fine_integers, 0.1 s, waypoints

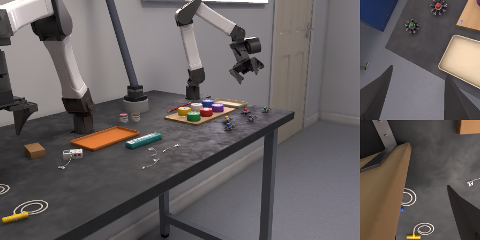R 192 -625 903, 5 2 -100, 11 99 2, 75. L 306 353 914, 60 -39 -70, -80 -26 -54, 75. Camera 1032 -981 1165, -61 74 -28, 78 63 -2
19190,-62520,90316,1728,30894,337,7500,30601,35292,91400,-21093,18321,-11675,7500

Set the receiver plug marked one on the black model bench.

19127,-62283,90128,1728,30894,337,7500,30602,35290,91400,-21092,18321,-11675,7500
